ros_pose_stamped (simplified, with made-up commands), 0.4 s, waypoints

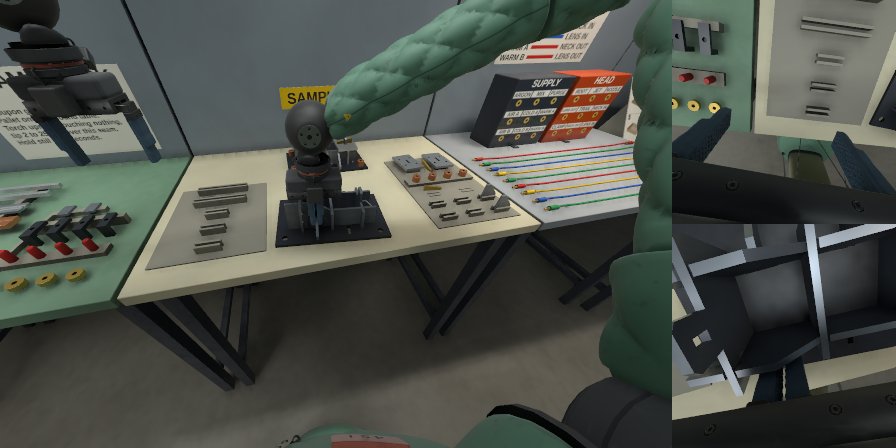R 548 -28 43, 0 1 -100, -4 -100 -1, 5. L 572 312 213, 0 0 -100, -4 -100 0, 110. Camera 142 -10 389, 73 -12 -67, -16 -99 0
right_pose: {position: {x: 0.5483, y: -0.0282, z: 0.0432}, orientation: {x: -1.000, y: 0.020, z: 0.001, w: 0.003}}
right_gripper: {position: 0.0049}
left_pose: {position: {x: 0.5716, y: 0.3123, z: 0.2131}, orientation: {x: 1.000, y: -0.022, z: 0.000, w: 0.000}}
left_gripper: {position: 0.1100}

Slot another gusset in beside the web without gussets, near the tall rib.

right_pose: {position: {x: 0.5481, y: -0.0282, z: 0.0421}, orientation: {x: -1.000, y: 0.020, z: 0.001, w: 0.002}}
right_gripper: {position: 0.0170}
left_pose: {position: {x: 0.5715, y: 0.3123, z: 0.2132}, orientation: {x: 1.000, y: -0.022, z: -0.001, w: 0.000}}
